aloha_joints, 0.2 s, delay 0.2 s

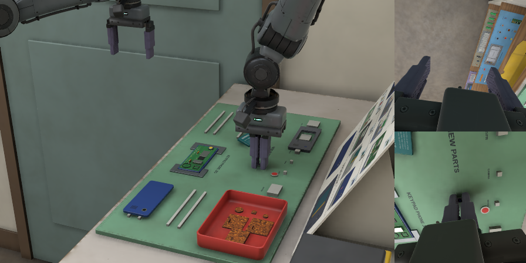R joints 16 81 -81 111 -29 -28 101, 175 -425 23, 0 0 -100, 4 -100 0, 8. L joints 14 -7 -27 85 -2 -101 30, 463 17 126, 0 0 -100, 0 -100 0, 94. Torso joints 623. Base. Camera -965 -754 661, 83 34 -43, 37 -93 -2
[0.238, -0.131, -0.472, 1.491, -0.031, -1.762, 0.519, 1.00, 0.285, 1.407, -1.409, 1.936, -0.508, -0.483, 1.758, 0.09, 0.623, 0.000, 0.000, 0.000]

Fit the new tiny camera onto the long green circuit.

[0.237, -0.131, -0.472, 1.492, -0.031, -1.762, 0.519, 1.00, 0.288, 1.440, -1.401, 1.992, -0.527, -0.498, 1.780, 0.06, 0.623, 0.000, 0.000, 0.000]
